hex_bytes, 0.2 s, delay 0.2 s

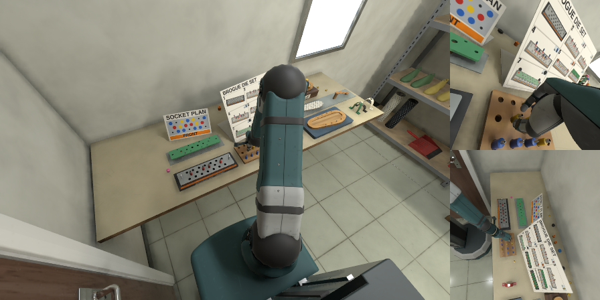R 124 769 624, 0 100 2, 6 -2 100, 8, tips 15 31 124, 15 64 125, 6 43 74. Base. Head -23 52. Camera 1621, 0 79 62, 100 0 0

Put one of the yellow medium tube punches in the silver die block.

800800800800800800ED98008197FF8037ED801800800800800800800800800
